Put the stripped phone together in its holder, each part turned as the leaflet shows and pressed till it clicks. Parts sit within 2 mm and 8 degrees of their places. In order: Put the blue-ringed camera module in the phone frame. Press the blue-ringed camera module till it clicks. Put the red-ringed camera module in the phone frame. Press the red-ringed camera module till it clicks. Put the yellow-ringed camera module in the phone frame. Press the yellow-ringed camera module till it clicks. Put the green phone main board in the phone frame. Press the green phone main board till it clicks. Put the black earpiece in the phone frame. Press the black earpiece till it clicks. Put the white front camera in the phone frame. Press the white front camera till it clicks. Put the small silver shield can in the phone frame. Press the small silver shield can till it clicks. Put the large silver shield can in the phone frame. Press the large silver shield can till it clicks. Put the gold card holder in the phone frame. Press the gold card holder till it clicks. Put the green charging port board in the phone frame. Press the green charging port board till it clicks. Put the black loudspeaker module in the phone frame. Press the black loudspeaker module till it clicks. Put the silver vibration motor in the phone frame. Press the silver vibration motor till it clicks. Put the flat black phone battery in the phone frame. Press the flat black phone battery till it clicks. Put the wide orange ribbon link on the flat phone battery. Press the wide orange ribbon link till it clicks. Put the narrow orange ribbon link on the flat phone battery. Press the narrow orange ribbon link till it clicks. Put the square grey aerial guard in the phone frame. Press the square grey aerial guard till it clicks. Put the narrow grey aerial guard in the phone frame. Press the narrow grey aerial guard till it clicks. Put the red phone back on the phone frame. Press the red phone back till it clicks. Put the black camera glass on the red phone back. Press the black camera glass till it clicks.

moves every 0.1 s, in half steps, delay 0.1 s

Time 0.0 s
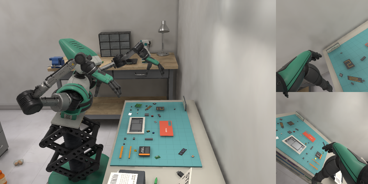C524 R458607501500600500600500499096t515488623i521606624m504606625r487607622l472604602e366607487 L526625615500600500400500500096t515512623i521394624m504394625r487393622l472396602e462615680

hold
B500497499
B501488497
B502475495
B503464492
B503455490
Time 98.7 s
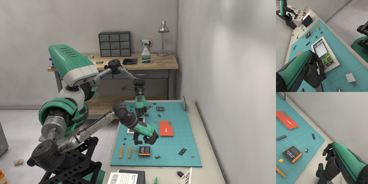C524 R503649450500600500600500510016t517525606i517569607m506543574r490540566l478539560e406635422 L496676563507599508503492600001t517466607i518441608m507457571r490458563l479461557e452618654

L487494540495504472500m500500502r500500502l500500502
L485498543495504468500i500499500m500500501e440514551
L485502543493504469500r500501501e436520550
L485502541493504471500
L486504538494504473500r500501501
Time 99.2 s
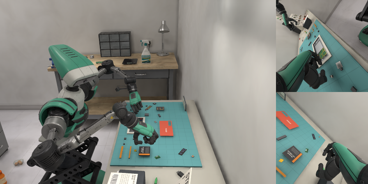C524 R503649450500600500600500510016t517525606i517569607m506543574r490540566l478539560e406635422 L493675574535594501505497600007t517469607i518437608m506457574r490459565l478461559e436623668

L487508534494504477500r500501501
L492512527497502480500
L494512520499502486500
L496512511498500492500
L499510504
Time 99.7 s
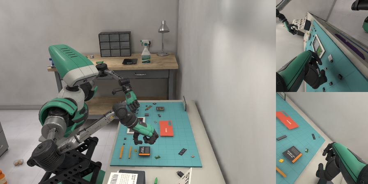C524 R503649450500600500600500510016t517525606i517569607m506543574r490540566l478539560e406635422 L491677580550587497506500600008t517469607i518437608m506457574r490460566l478461559e424631674

hold
L498502500
hold
hold
L500500500
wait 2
L505506497500502500500
L509512496
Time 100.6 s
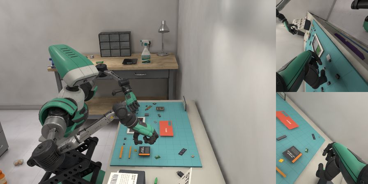C524 R503649450500600500600500510016t517525606i517569607m506543574r490540566l478539560e406635422 L491679581550587497506500600008t517469607i518437608m506457574r490460566l478461559e424631674

L509512496
L508508498
L504504499
L500502500
hold
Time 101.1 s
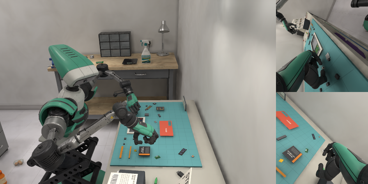C524 R503649450500600500600500510016t517525606i517569607m506543574r490540566l478539560e406635422 L493681580549587497507500600008t517469607i518437608m506457574r490460566l478461559e426631674

L500500500
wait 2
Lt500497499i500503500
Lt500495499i500505500
Lt500495500
Li500505500
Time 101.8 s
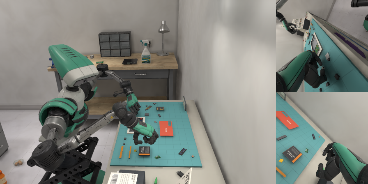C524 R503649450500600500600500510016t517525606i517569607m506543574r490540566l478539560e406635422 L493681580550587497507500600002t517465606i518441608m506457574r490460566l478461559e426631674

Li500505500
Lt500499500i500505500
Lt501498500i501505500
Lt500502499i500501499
Lt501499498i501503498m500500499r500500499
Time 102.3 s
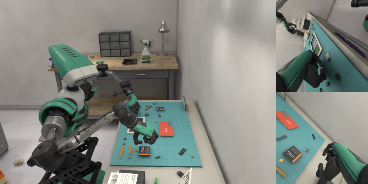C524 R503649450500600500600500510016t517525606i517569607m506543574r490540566l478539560e406635422 L493681580550587497507500600000t517464607i519445609m506457574r490460566l478461559e426631674

Lt501496497i501505496m500500497r500500497l501500497
Lt500497498i500503498
Lt500496499i500504498m500500497r500500497
Lt500495498i501505498m500500497r500500497l501500498
Lt501495498m500500497l501499498
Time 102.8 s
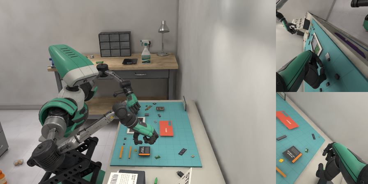C524 R503649450500600500600500510016t517525606i517569607m506543574r490540566l478539560e406635422 L493681580550587497507500600000t517464606i519446608m506457570r490460562l479461556e426631674

Li501506497m500500497r500500497l500499498
Lt501495498m500500497l500500498
L500494500m500500497r500499497l500500498
L500486502
L502482501499492506500m500500497r500499498l500499498
